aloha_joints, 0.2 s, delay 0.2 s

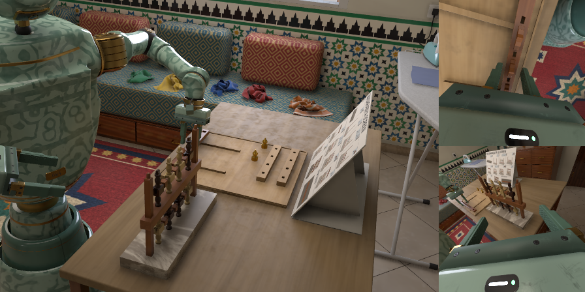R joints 89 76 -82 131 -69 27 -42, 462 -157 264, 36 88 -33, 93 -38 0, 110. L joints 112 128 -121 132 -126 88 -85, 224 438 50, 7 -15 -99, -91 -42 0, 40. Torso joints 279. Base. Camera 1219 -506 752, -60 66 -46, 72 69 6
[1.950, 2.230, -2.112, 2.311, -2.205, 1.530, -1.479, 0.36, 1.547, 1.322, -1.428, 2.280, -1.200, 0.469, -0.730, 1.00, 0.279, 0.000, 0.000, 0.000]

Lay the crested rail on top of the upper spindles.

[1.994, 2.216, -2.219, 2.268, -2.231, 1.474, -1.472, 0.36, 1.506, 1.318, -1.395, 2.276, -1.213, 0.474, -0.729, 1.00, 0.282, 0.000, 0.000, 0.000]
